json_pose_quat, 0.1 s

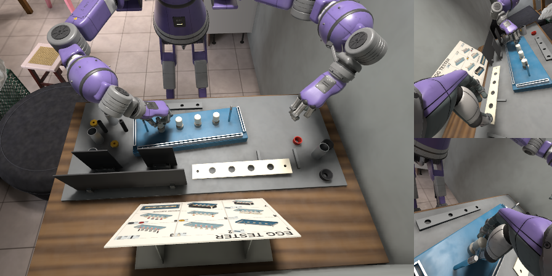R 519 -80 101, 1 -1 -100, -46 89 -2, 17, tips 15 30 124, 24 63 125, 6 62 125, -10 40 62. L 592 376 234, 0 0 -100, -52 85 0, 34, tips 15 -22 125, 23 -72 126, 6 -71 125, -10 -40 66. Base. Camera 989 58 797, -49 4 -87, 6 100 1
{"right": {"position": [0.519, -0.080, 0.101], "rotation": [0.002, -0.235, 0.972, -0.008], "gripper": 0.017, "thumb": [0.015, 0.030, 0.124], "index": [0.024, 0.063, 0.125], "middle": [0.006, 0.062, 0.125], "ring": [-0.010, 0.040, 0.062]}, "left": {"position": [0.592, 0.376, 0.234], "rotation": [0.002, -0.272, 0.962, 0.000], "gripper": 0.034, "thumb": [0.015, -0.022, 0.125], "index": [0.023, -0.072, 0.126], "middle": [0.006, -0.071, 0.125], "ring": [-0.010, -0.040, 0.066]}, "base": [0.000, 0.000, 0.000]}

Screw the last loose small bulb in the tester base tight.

{"right": {"position": [0.519, -0.079, 0.101], "rotation": [0.003, -0.002, 1.000, -0.005], "gripper": 0.002, "thumb": [0.016, 0.042, 0.121], "index": [0.023, 0.057, 0.123], "middle": [0.006, 0.056, 0.123], "ring": [-0.010, 0.040, 0.059]}, "left": {"ring": [-0.010, -0.040, 0.065]}}
